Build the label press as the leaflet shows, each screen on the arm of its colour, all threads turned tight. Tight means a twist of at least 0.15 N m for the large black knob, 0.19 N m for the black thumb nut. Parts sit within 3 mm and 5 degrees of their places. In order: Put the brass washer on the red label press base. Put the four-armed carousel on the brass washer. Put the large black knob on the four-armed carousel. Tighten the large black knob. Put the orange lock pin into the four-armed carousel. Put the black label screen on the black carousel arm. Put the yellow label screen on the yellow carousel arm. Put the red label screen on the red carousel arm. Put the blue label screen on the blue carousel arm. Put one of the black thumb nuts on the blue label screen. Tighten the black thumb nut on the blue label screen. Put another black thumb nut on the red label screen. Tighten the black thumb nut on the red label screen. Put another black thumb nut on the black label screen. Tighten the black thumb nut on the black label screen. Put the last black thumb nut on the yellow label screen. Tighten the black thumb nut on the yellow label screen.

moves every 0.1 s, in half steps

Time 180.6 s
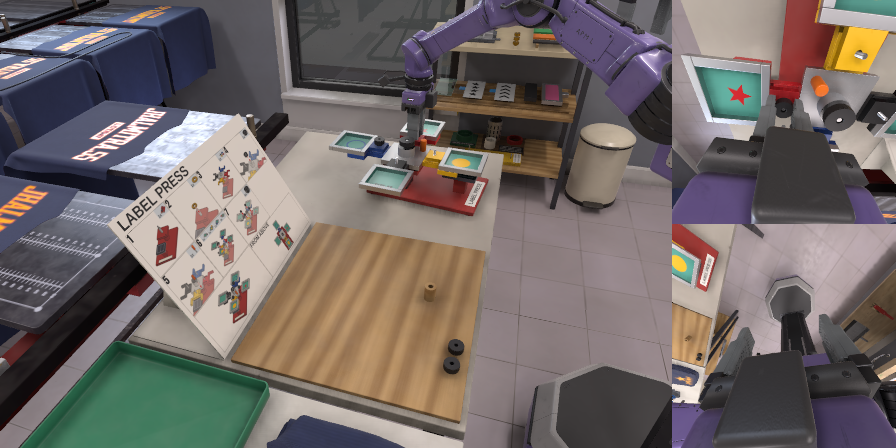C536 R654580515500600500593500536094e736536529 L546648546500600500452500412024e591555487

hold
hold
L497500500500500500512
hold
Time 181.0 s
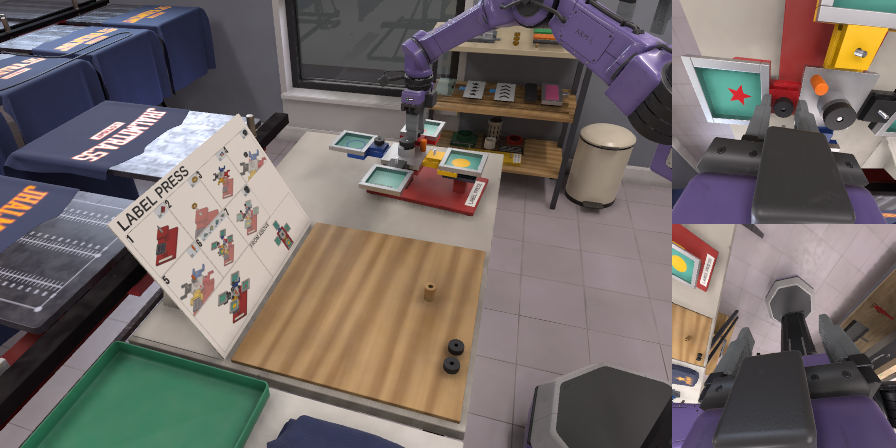C536 R654580515500600500593500536094e736536529 L546648546500600500451500413036e591555487

hold
hold
L503496500
L503484500
L501468498500498500504
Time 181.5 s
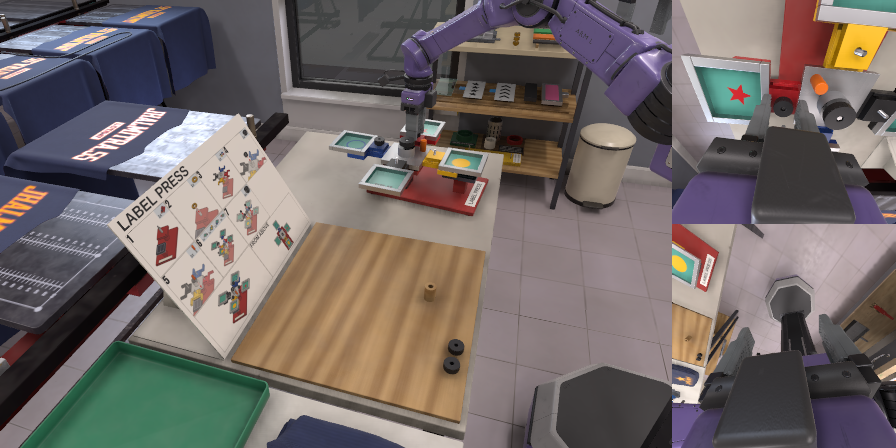C536 R653580515500600500593500536094e736536529 L546648546500600500451500413036e591554487

L499442492500490500500
L500426476500476500500
L501434438500452500500e528422471
L501458398500430500500e536414465
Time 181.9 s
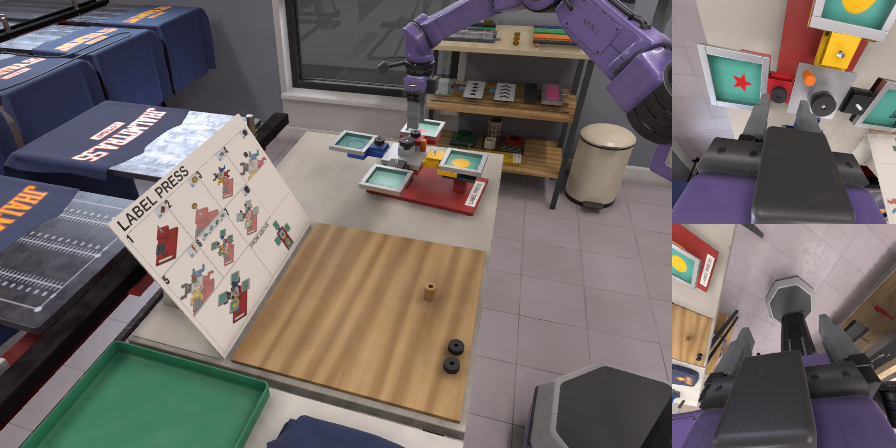C536 R653580515500600500593500536094e736536529 L545637542500600500462500408040e593545483

L499488370498414499500e537420463
L497506360498404499500e533434465
L498518358498398499500e528450471
L498522361498392499500e527460475
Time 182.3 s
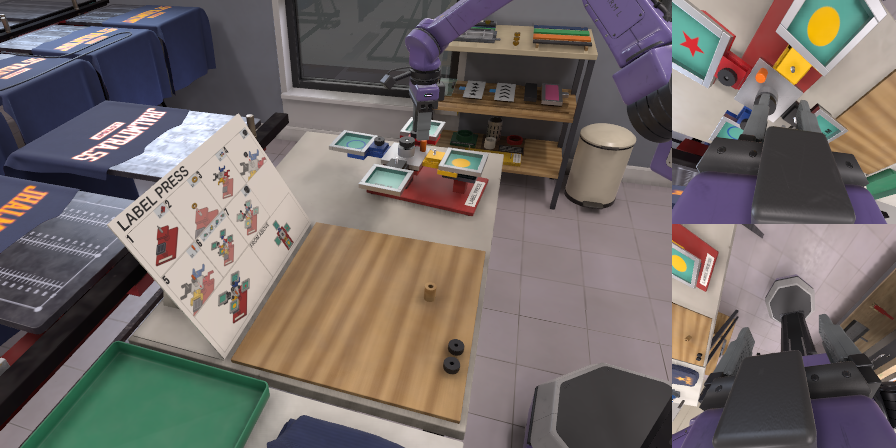C536 R654580515500600500593500536094e736536529 L545637520500600501515501401040e599533477

L500522365498390499500
L499522370497388500500
L500522371497388500500
L500520374497386500500e509488489
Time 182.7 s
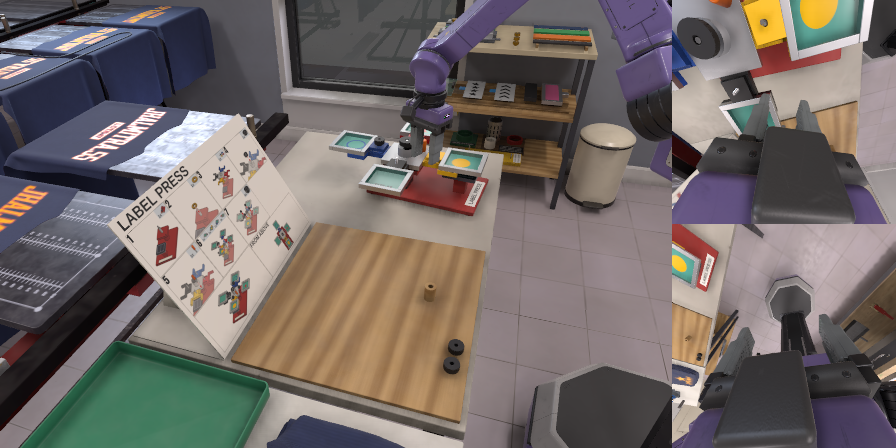C536 R654580515500600500593500536094e736536529 L545640497500600500572500431040e602528474

L499520375500386500500e504492493
L499518378500386500500
L499518378500386500500
L501520379498386499500
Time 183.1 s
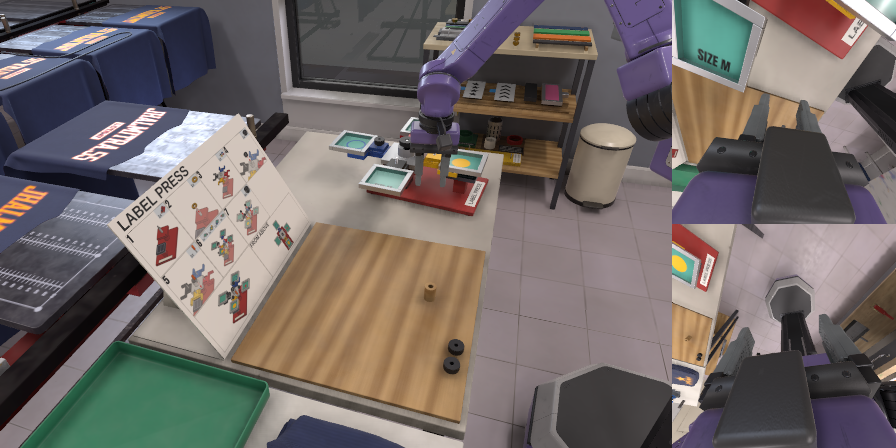C536 R654580515500600500593500536094e736536529 L545644476500600501600500493040e602526472

L499520378498384499500e475504492
L498520380498384499500e470508492
L498518380497386500500e465510488
L499518378499386502500e456510481
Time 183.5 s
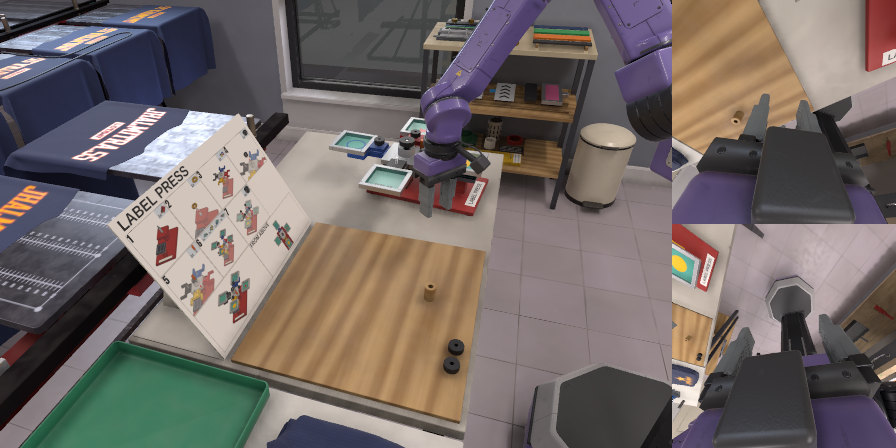C536 R653580515500600500593500536094e736536529 L545647455500600501581499558040e596527469

L501518377499386502500e450512475
L500520374500388500500e443516472
L500520374500390500500e438520465
L500522371500390500500e433524458
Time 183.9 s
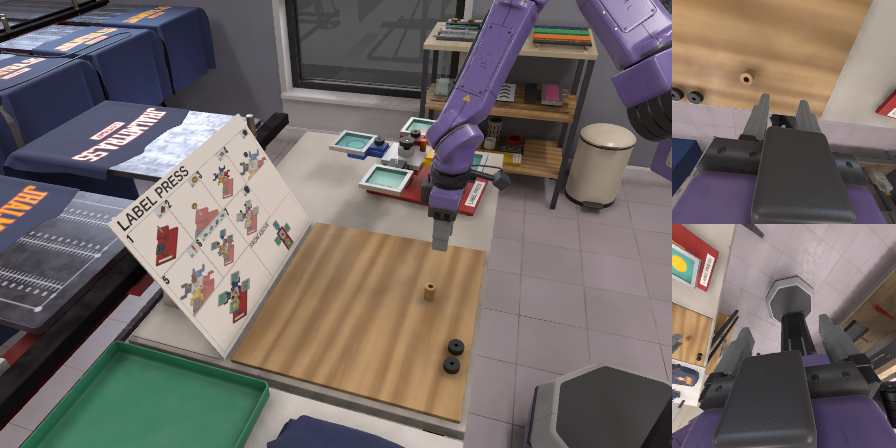C536 R654580515500600500593500536094e736536529 L545651434500600501527499596040e587529464

L500522368498392499500
L498522364498394499500
L498520361497398500500
L499522360499404502500
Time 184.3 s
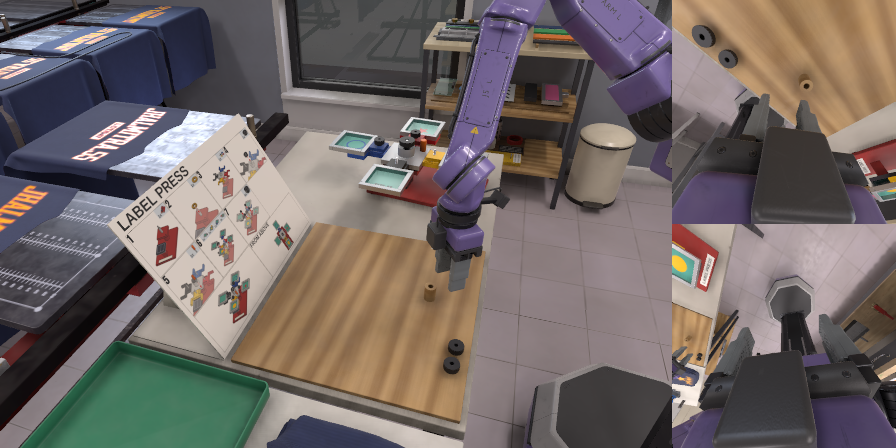C536 R653580515500600500593500536094e736536529 L545654411501600501464500593040e574534454

L499528370499414502500e435544428
L500536387500428500500
L500542423500450500500
L500544457499472502500
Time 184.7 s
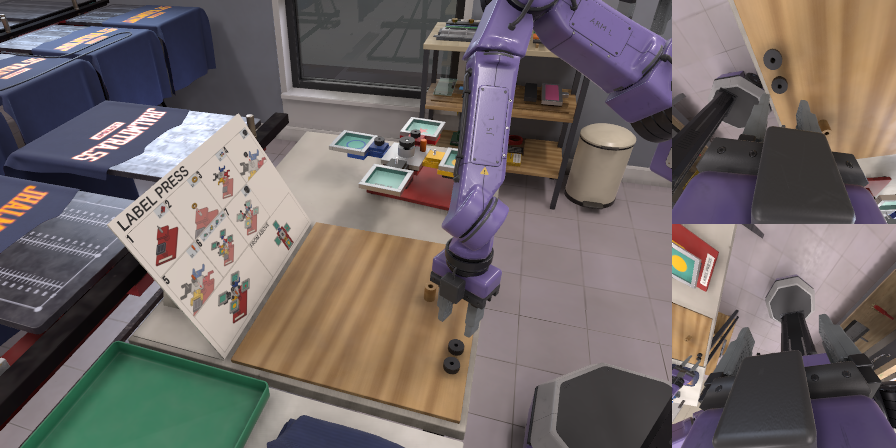C536 R653580515500600500593500536094e736536529 L545660390501600501426500567040e564542442

L500534484
L501522496
L502510501500500500500
L500506503
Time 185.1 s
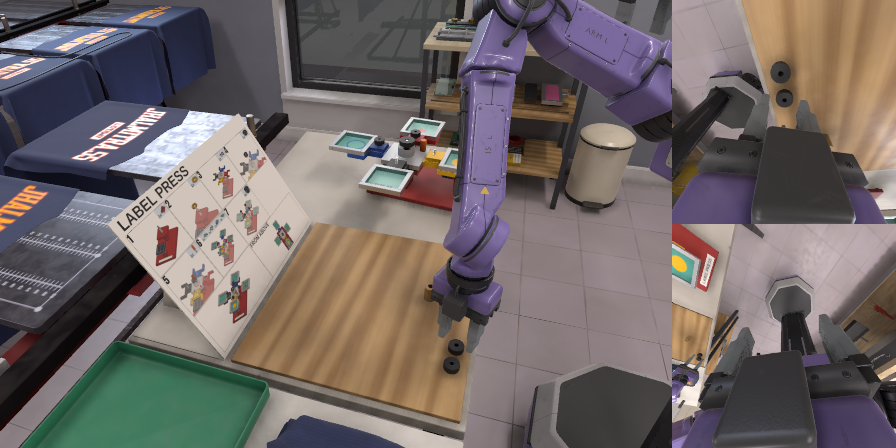C536 R653580515500600500593500536094e736536529 L545665388500600500423500564040e561544438

hold
hold
hold
L500510500
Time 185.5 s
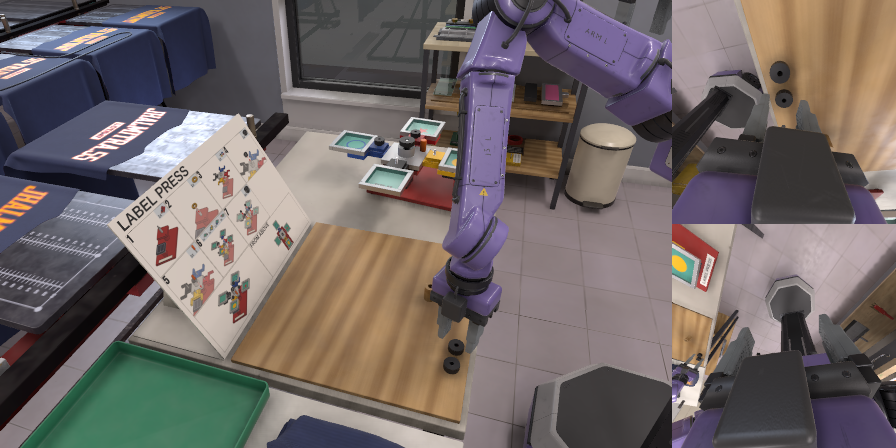C536 R653580515500600500593500536094e736536529 L545665389500600500423500564040e561545438

L500522500
L497530500
L497530500
L497522500
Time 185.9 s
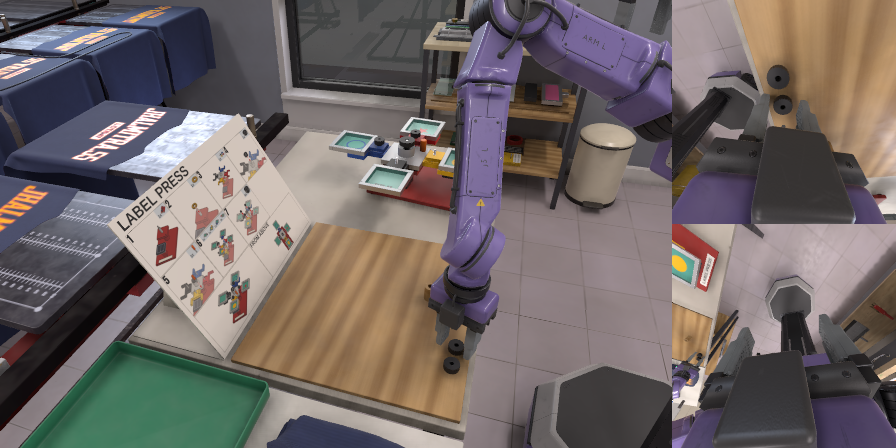C536 R653580515500600500593500536094e736536529 L545670389500600500423500564040e560547436

L500516500
hold
hold
hold
L502500501500500500492
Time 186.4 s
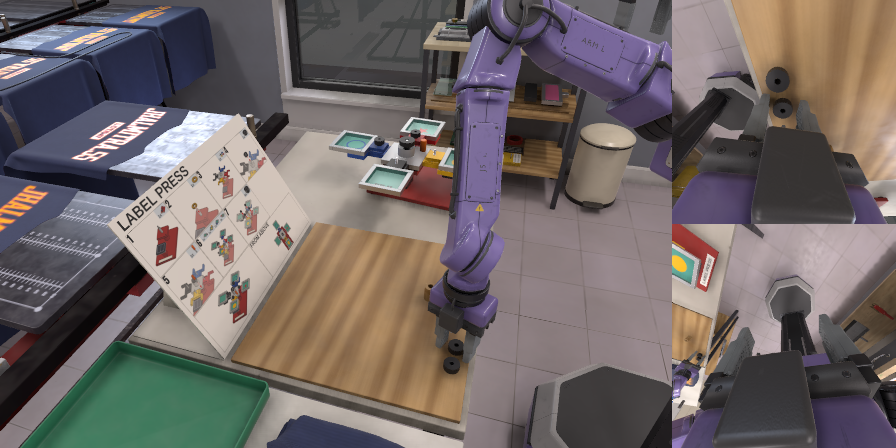C536 R653580515500600500593500536094e736536529 L545672389500600500423500564040e559548435

L504500501500500500460
hold
hold
L500500500
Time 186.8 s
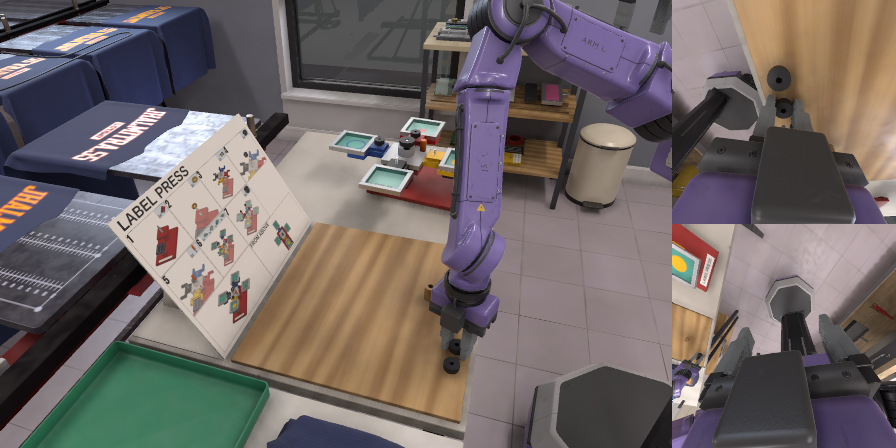C536 R653580515500600500593500536094e736536529 L545672389500600500423500564025e559548435

L500498500
L500486500
L499470504
L497450521
L495440549500498500500
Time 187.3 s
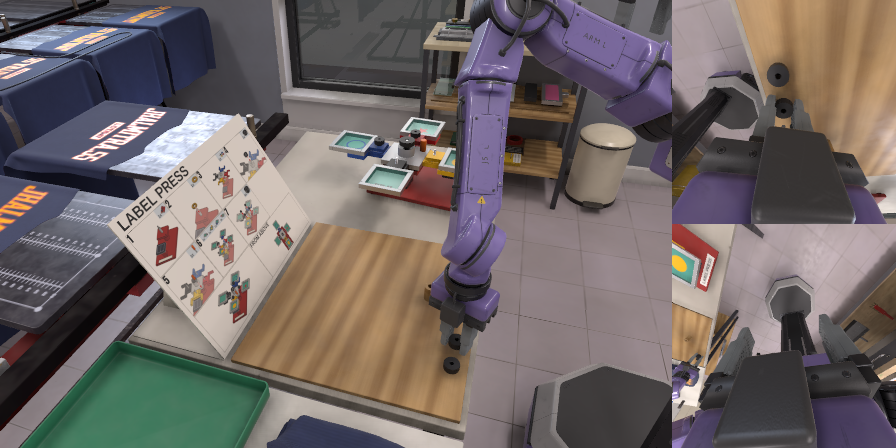C536 R653580515500600500593500536094e736536529 L545668389500600500423500564025e561545437

L491442590e547458583
L487454623500496500500e557462599
L484462644500496500500
L483466654500494500500
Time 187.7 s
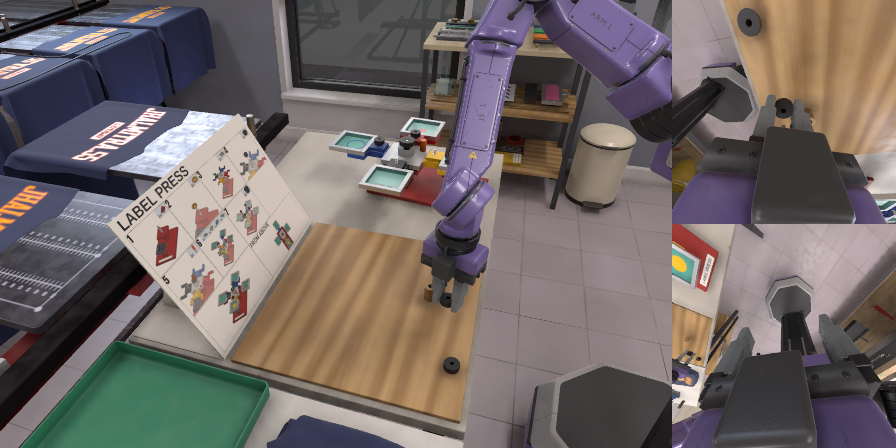C536 R654580515500600500593500536094e736536529 L543659408500600500422500562025e570538453

L483466657
L483466657501494498500e582488589
L483466657501494498500e583496582
L482466656501494498500e581502575
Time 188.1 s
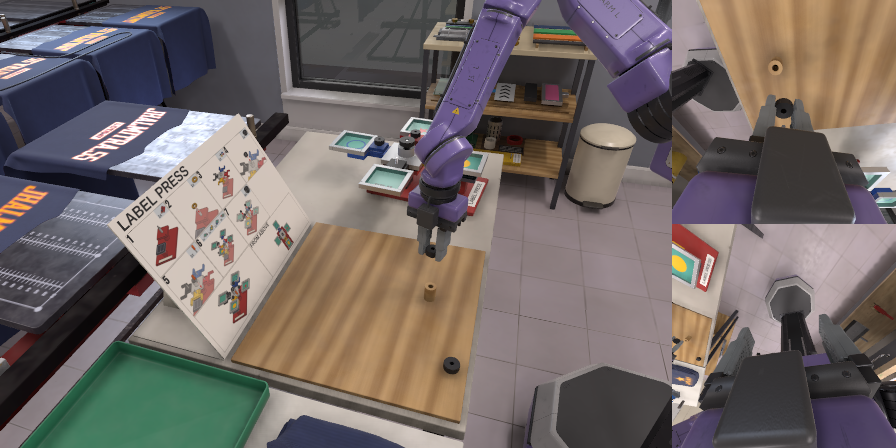C536 R654580515500600500593500536094e736536529 L540653434500600499419500559025e584535469

L483466657503494500500e577504564
L482466656503494500500
L482466656502494501500
L481466657500494500500
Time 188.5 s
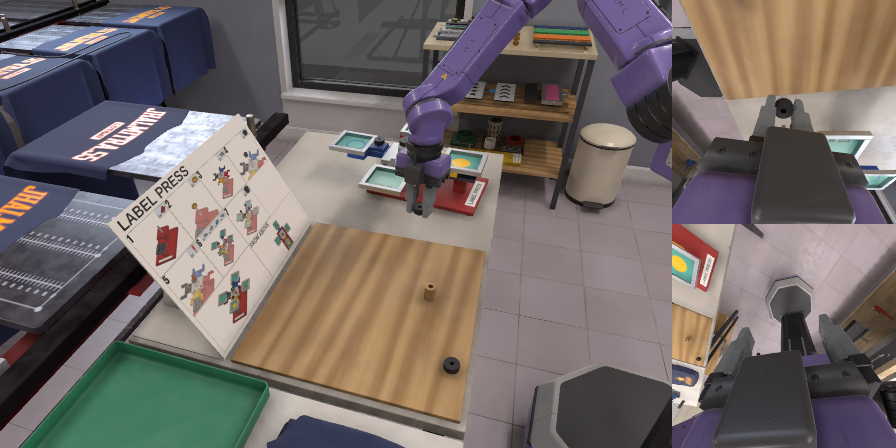C536 R653580515500600500593500536094e736536529 L537647461500600500417500556025e597536479

L481466657500494500500e544520535
L482466659503494500500e534524532
L483466657503494500500e523528528
L483468654503494500500e512530523
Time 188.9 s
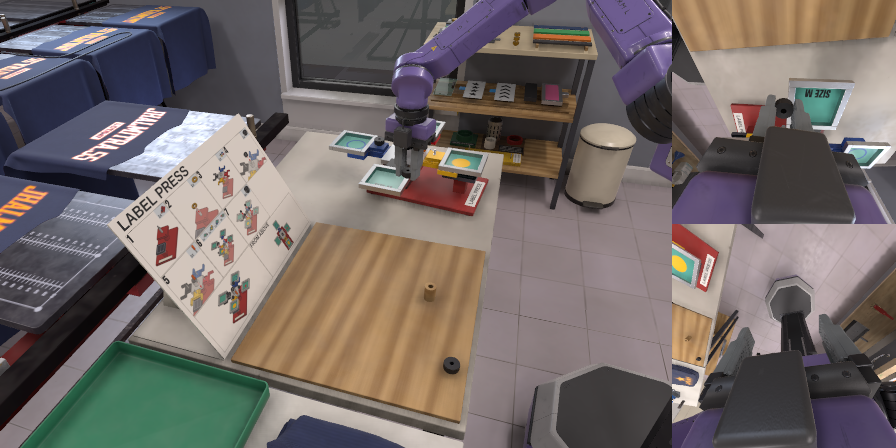C536 R653580515500600500593500536094e736536529 L534641488500600500416500554025e604540485

L484476642
L485488624502496501500
L488510585
L494528547
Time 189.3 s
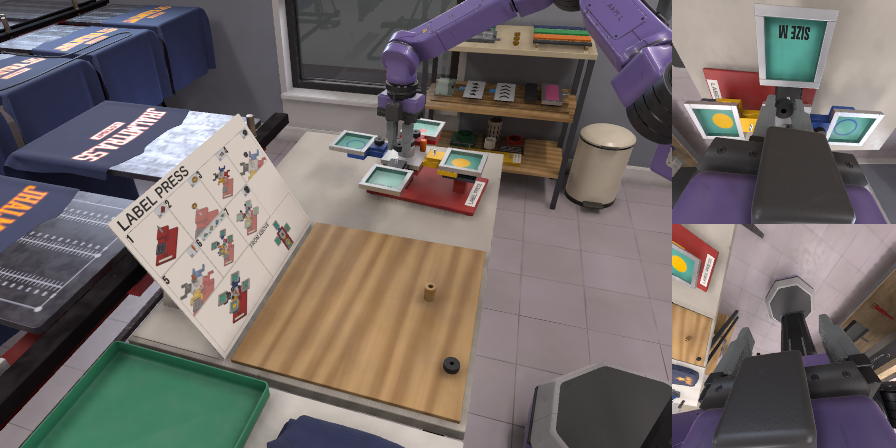C536 R654580515500600500593500536094e736536529 L531639510500600499414500552025e603546488

L497530516
L499522504
L500512500
hold
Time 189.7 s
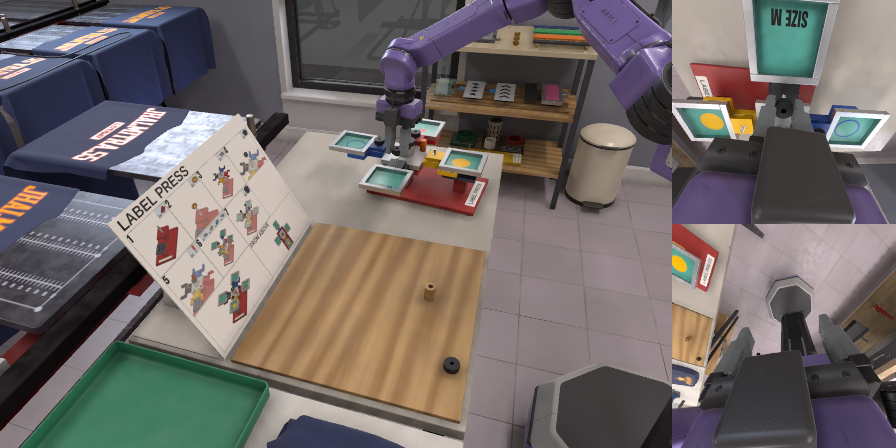C536 R653580515500600500593500536094e736536529 L531643512500600500414500551025e602549489

L500502500
hold
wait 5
L500500500
L500502500
